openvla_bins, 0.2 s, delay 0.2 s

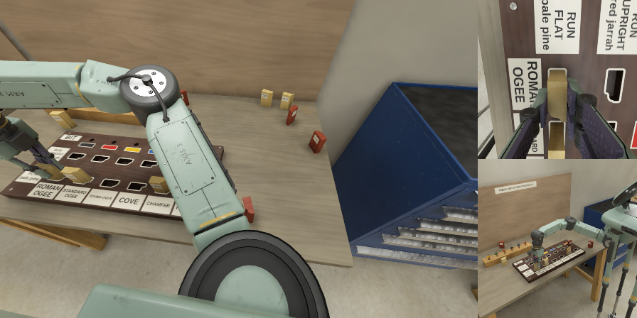R -528 27 489, -5 62 79, 13 -78 62, 18. Base. Head 9 52. Camera 470, 0 -62 -78

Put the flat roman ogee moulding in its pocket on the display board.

128 128 128 128 128 128 60 128 128 128 128 128
